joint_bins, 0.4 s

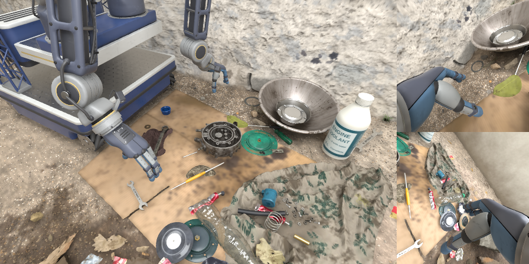R joints 18 58 -21 115 -52 -42 31, 638 -360 230, -1 0 -100, 100 0 -1, 81, tips 12 -11 103, 18 89 104, 4 90 105, -11 90 102. L joints -5 66 10 117 78 -49 14, 616 151 170, 15 1 -99, -17 -99 -4, 71, tips 13 3 105, 20 -79 107, 5 -82 105, -9 -34 56. Torso joints 14. Camera 943 -597 657, -37 63 -68, 87 49 -2

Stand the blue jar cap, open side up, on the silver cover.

128 128 128 128 128 128 128 255 128 128 128 128 128 128 128 128 128 128 128 128 110 137 143 146 170 113 159 178 128 122 128 128 130 129 128 131 128 128 128 127 128
